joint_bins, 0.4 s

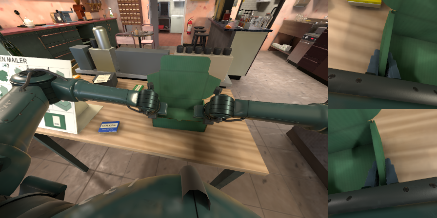R joints 88 35 -99 116 -133 76 -94, 500 -92 27, 59 4 -80, 5 -100 -1, 15. L joints 89 39 -100 120 -133 80 -89, 487 128 25, 59 4 -80, 5 -100 -1, 14. Torso joints 256. Base. Head 11 43. Camera 109 16 409, 72 15 -68, 20 -98 0

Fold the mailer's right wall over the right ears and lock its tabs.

128 129 128 128 128 126 127 27 128 128 128 128 128 128 128 32 128 128 128 128 128 128
